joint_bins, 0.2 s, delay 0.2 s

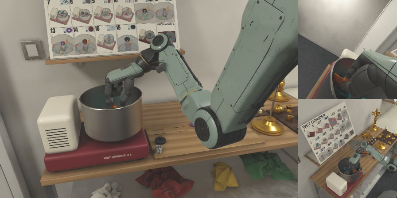R joints 38 16 102 51 -100 -54, 563 -154 211, 14 22 -96, 79 56 25, 0, tips 19 44 148, 21 69 150, 8 54 76, -14 52 67. Torso joints 789. Base. Camera 115 381 562, 45 -78 -43, -87 -49 -3

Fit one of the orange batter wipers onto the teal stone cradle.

128 127 127 128 129 127 0 128 128 128 128 128 128 128 128 128 128 128 128 128 128 128 128
